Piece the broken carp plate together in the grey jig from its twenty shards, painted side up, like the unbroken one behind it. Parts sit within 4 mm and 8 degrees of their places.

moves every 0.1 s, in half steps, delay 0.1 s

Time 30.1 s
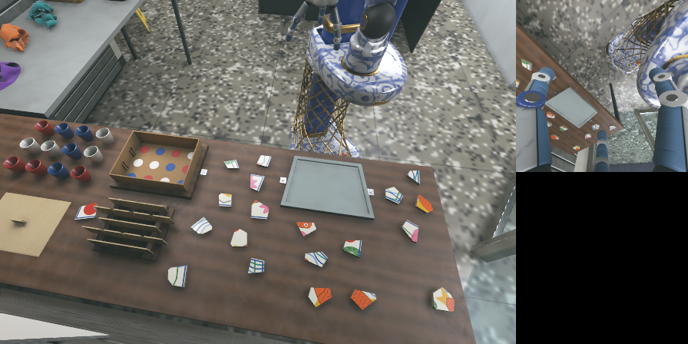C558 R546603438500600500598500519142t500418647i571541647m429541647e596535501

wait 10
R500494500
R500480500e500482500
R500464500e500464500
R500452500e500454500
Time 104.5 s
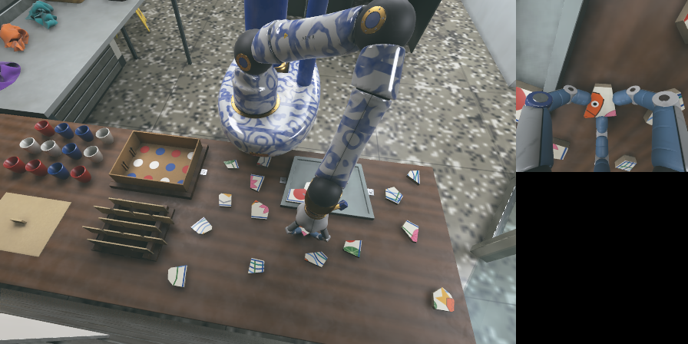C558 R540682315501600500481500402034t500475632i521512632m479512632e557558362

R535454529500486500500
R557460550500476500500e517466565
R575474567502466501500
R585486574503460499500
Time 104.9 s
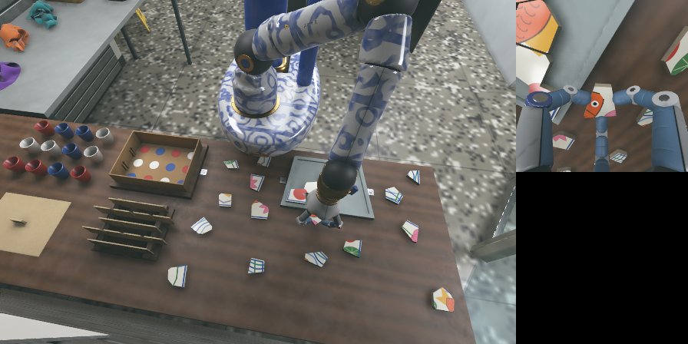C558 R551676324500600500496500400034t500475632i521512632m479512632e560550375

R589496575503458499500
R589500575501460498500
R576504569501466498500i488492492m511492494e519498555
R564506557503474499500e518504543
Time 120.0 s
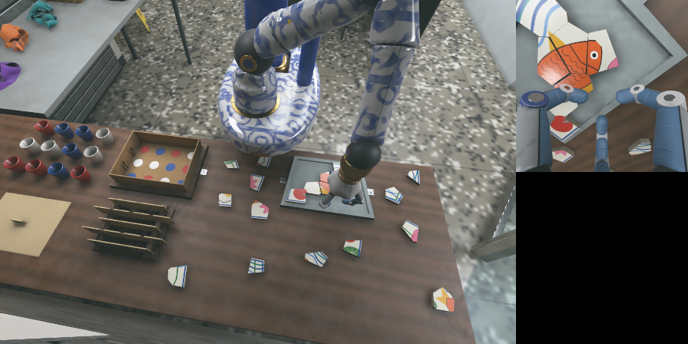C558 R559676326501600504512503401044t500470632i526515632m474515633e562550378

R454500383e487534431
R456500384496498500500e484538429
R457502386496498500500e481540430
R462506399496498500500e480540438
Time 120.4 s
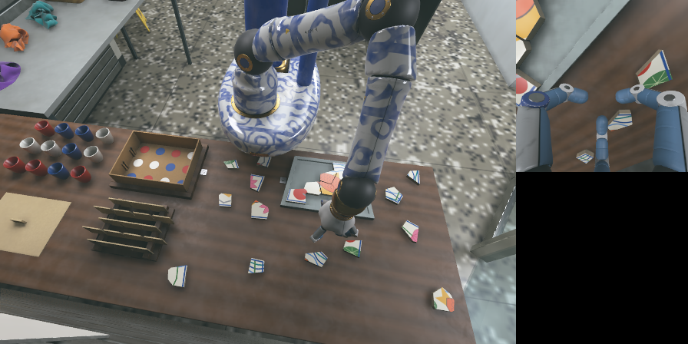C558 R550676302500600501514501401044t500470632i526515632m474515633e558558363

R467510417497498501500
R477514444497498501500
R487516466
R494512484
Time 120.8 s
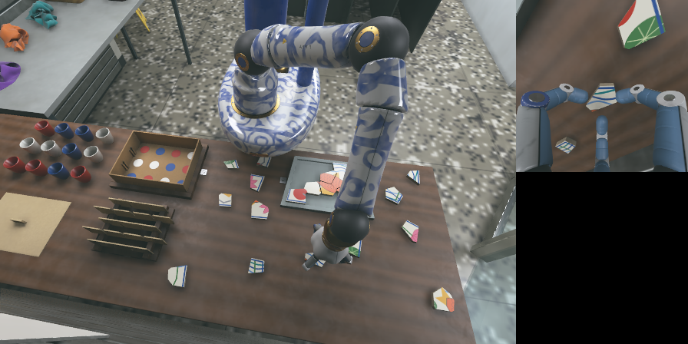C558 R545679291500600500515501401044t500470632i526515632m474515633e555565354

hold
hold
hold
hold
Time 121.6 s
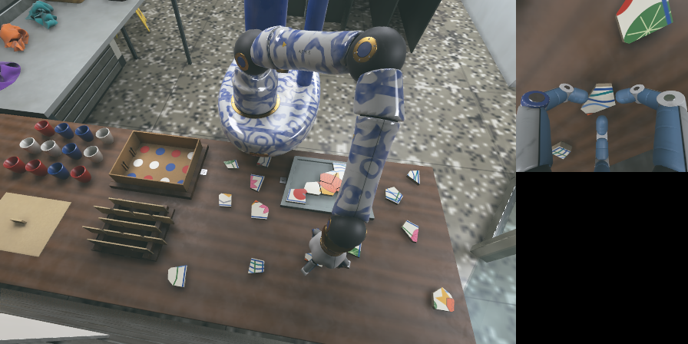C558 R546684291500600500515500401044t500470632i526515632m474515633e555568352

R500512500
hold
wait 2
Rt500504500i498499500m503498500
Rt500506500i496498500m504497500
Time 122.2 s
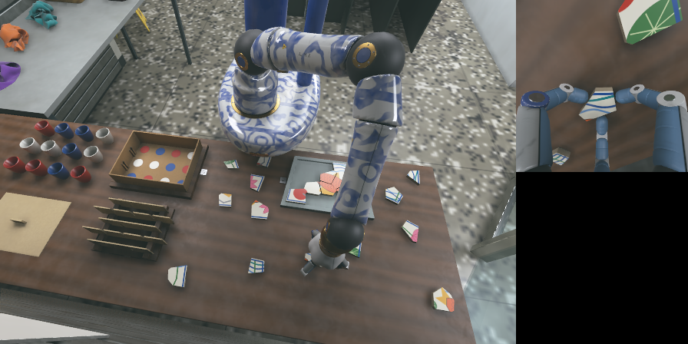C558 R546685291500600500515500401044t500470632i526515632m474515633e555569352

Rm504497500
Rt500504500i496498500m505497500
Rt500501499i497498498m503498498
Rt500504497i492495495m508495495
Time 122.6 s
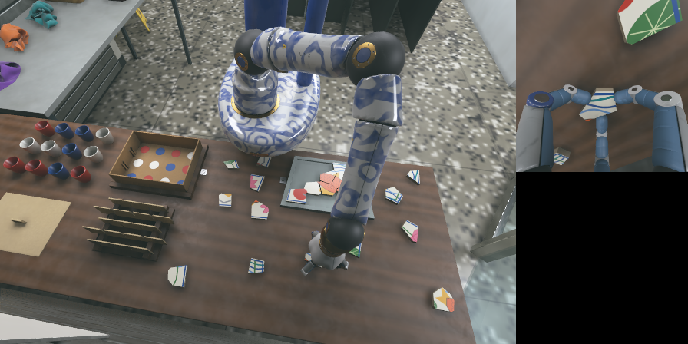C558 R546685291500600500515500401036t500475633i523514633m477513634e555568352

Rt500508495i488492492m513493491
Rt500509494i487492492m513492491
Rt500509495m513492492
Rm512492493
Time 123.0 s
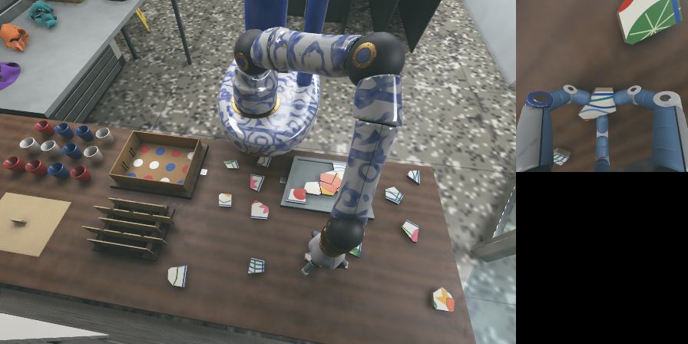C558 R546685291500600500515500401035t500474632i522513632m479513632e555569352

hold
Ri489492493m511491493
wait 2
R501480507
R503460517500496500500
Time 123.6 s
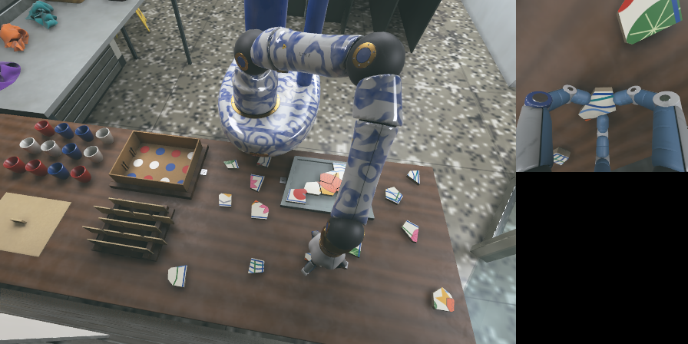C558 R546684291500600500515500401035t500474632i522513632m479513632e555567353

R511452549500488500500e509448544
R518460581500480500500e512438560
R524472607500472500500t500510495m510490493e508432569
R526484622502466501500e504436570
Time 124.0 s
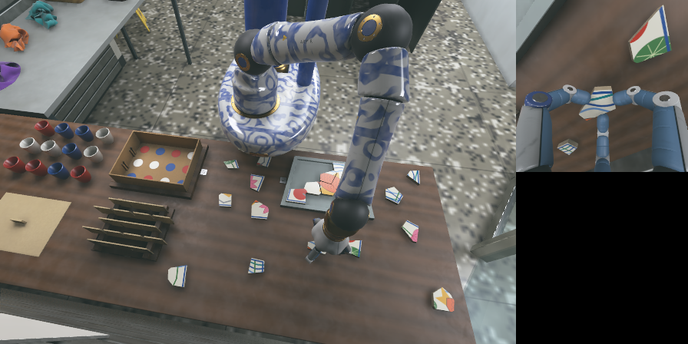C558 R549676303500600499525499403034t500474632i521513632m480513632e556555364

R528492627502464501500e500444568
R528498627502462501500e497450565
R528500627502462501500e494456561
R528500627502460501500m508489493e493460560
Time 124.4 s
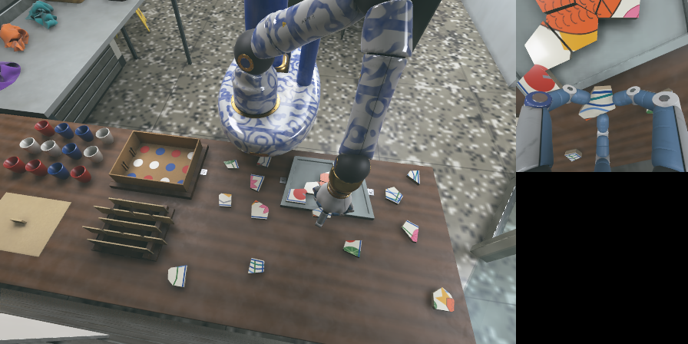C558 R555675330500600499550499413034t500474633i521513632m480513632e556543378

R529500625502462501500e492466558
R528502622502466501500i491491494e492472556
R523502609502472501500e497480549
R520506592502478501500e501488538
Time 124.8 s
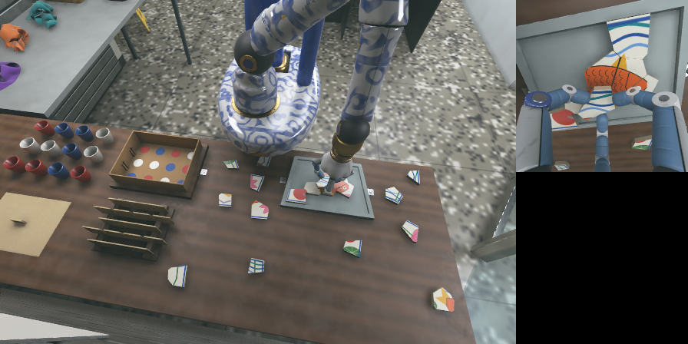C558 R561675358500600499572499431034t500473633i520513632m480512632e554537389

R514510566503486499500e504498521
R508512541503494499500e506504507
R503508519e503504499
Re502502496
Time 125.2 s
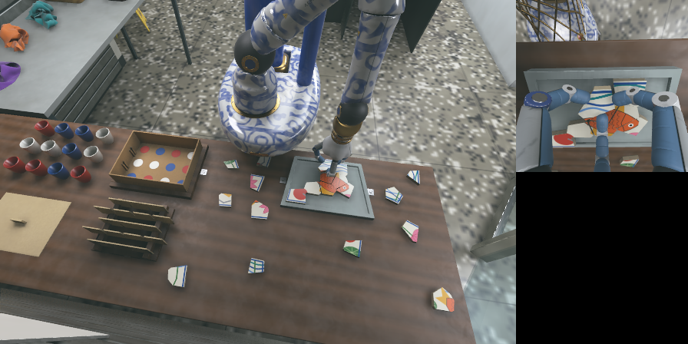C558 R563677368500600500577499436034t500473633i520512632m480512632e555537392

R500500500
hold
Rt500511493i493491494m507489493
hold
hold
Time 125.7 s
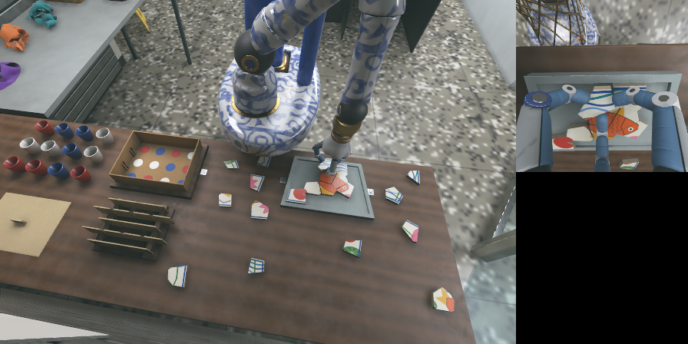C558 R563677368500600500577500436034t500473633i520512632m480512632e555537392

R501500498
R501500498503502499500
R501500498503502497500
R501502498
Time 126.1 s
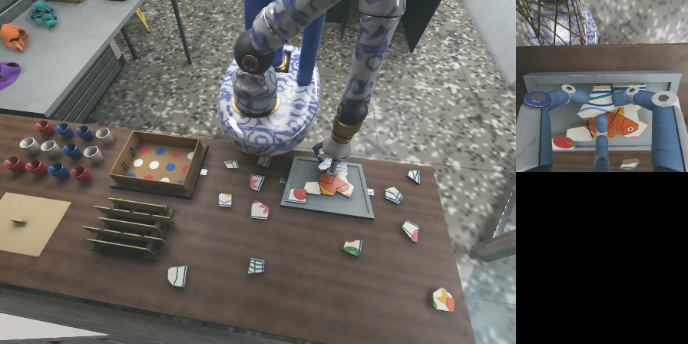C558 R564677368501600501576500435034t500472633i521512631m479512632e555537390

R500506500
R500508500i494492495m506489494
R500510500
R503510499
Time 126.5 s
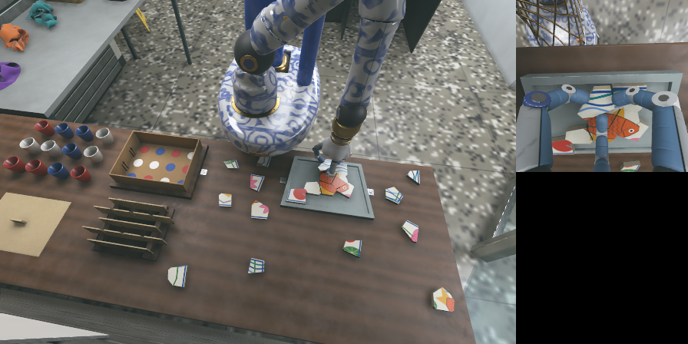C558 R564679368502600501576500435034t500472633i521512631m479511632e555538388

R503508497
hold
hold
hold
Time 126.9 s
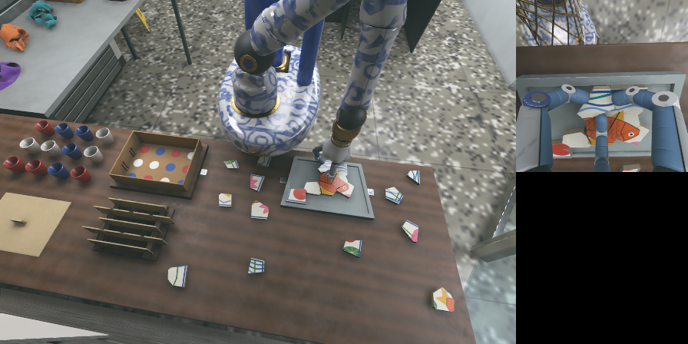C558 R564680368502600501576500435034t500472633i520512631m479511632e556539387

Rt500507496i497495498m504495497
Rt500501500i500499500m500499500
Rt500499500i501500500m499500500
Rt500498500i502501500m498501500
Rt500497500i502502500m498501500
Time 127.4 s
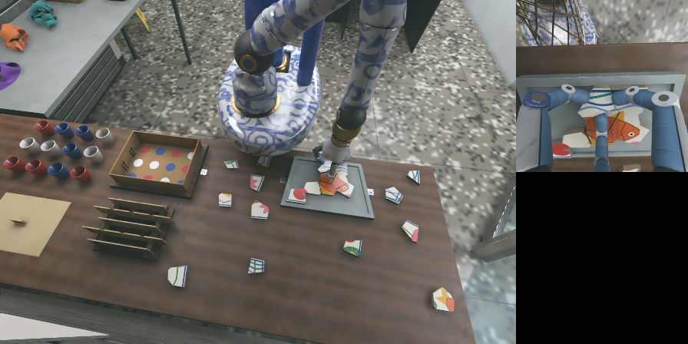C558 R564680368502600501576500435035t500472633i521511632m479511632e556539387

Rt500499500i503502500m497502500
Ri502502501
Rt500501500i502501501
Rm499501501
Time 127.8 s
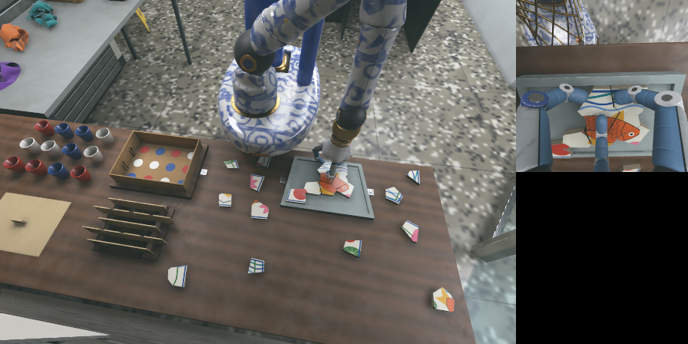C558 R564680368502600501576500435041t500471633i524514633m476514633e556539387

Rt500501500
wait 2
R500492500t500496501i504503502m495503502
R497484497t500495502i505503502m494504502
R488478488m495503502
R475478473500502500500m498501501
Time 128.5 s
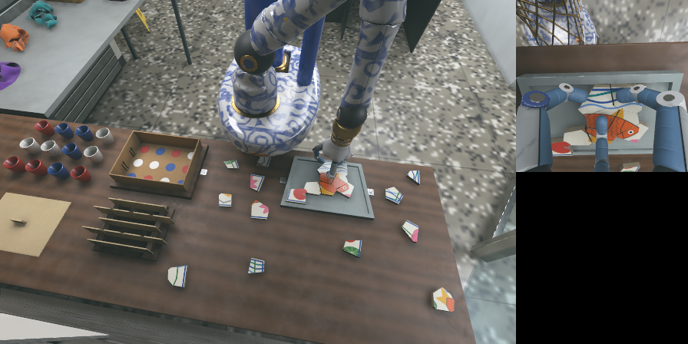C558 R563677367502600501576500435050t500467634i528516634m471517634e554537389

R455484449500504500500
R437490430500508500500
R423496417500510500500
R413500410499512502500
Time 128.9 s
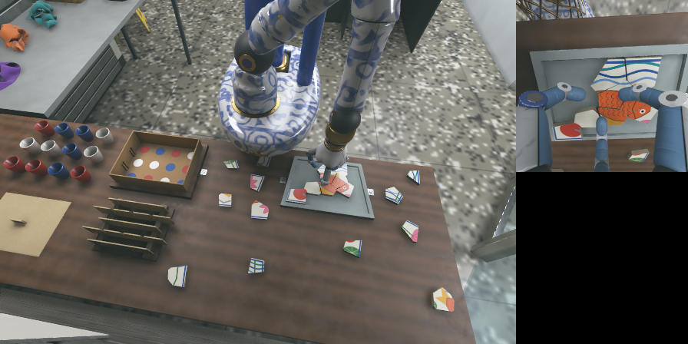C558 R551675353502600501573499431052t500466635i529517634m470517635e547535378

R409500411499514502500
R409500411499514502500e467512441
R408500412499514502500e470516445
R410500413499514502500e469520447
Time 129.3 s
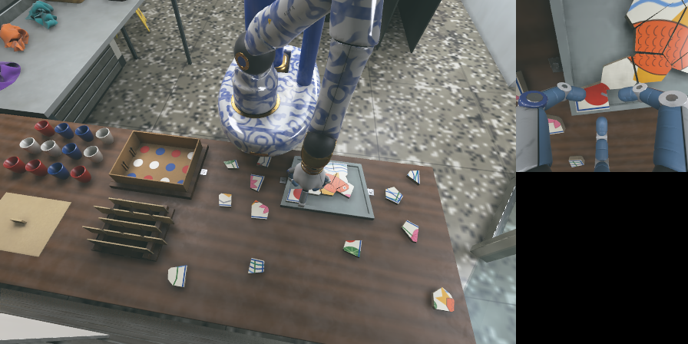C558 R532675334502600501566500424052t500466635i529517634m470517635e539538365

R408500412499516502500e467522446
R408500412499516502500e467526446
R408500412497516501500e467530446
R406500416497516501500
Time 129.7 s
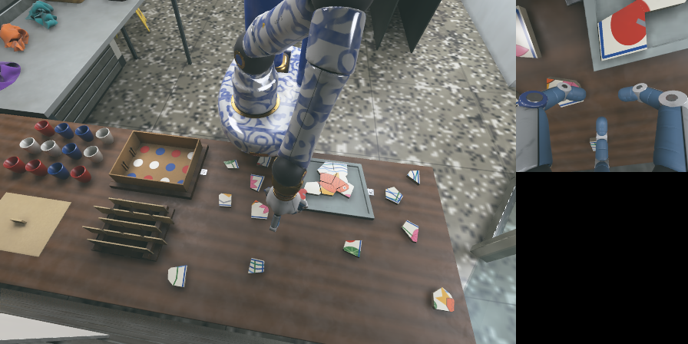C558 R512675316501600501557500418052t500466635i529517634m470517635e532543353

R402498421499516502500
R398500423499516502500
R393500430497516501500
R390500437497516501500e446540454
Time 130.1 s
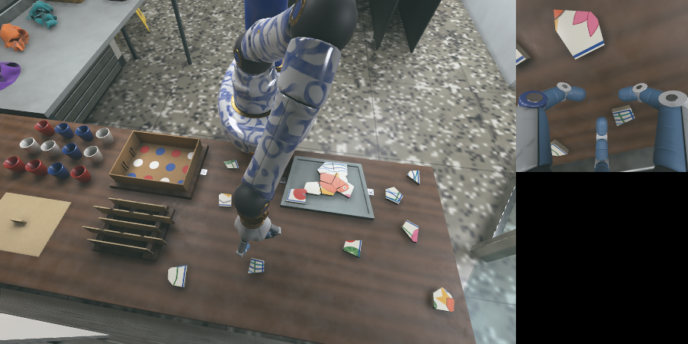C558 R491675300501600501547500411052t500466635i529517634m470517635e522551342

R386500442499514502500e444544455
R385500444499514502500e437546459
R383502447498514499500e431546462
R385502453498512499500
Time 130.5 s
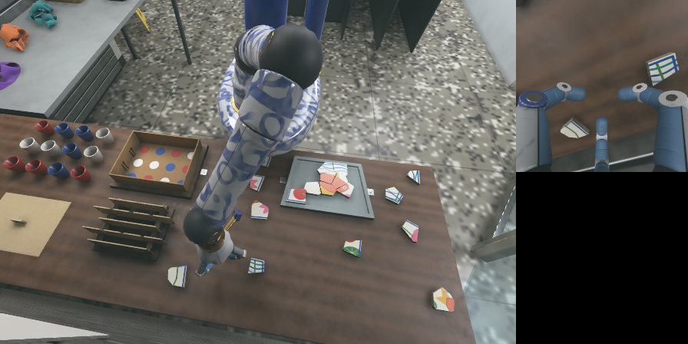C558 R467675288501600501537500407052t500466635i529517634m470517635e509561333

R398506458497510501500
R416510467497508501500
R444514477
R465518484499502502500
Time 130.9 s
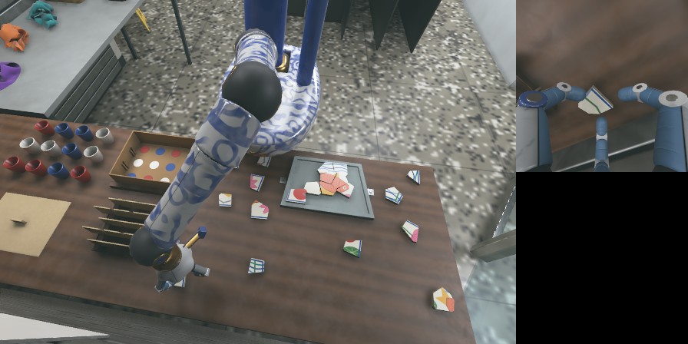C558 R449676281501600500532500405052t500466635i529517634m470517635e496570329

R485512493
hold
hold
hold
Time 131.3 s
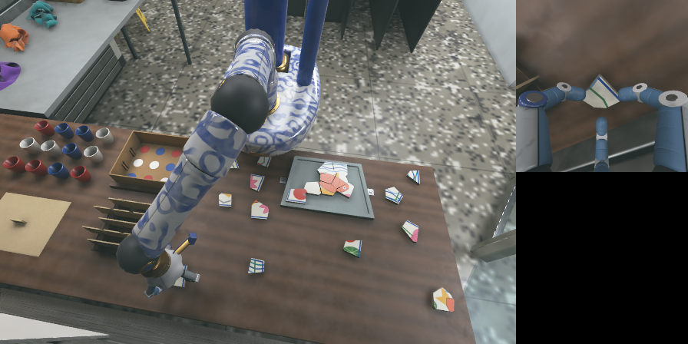C558 R446678280500600500531500405052t500466635i529517634m470517635e495572328

hold
R499512502
R497524503
R497528503
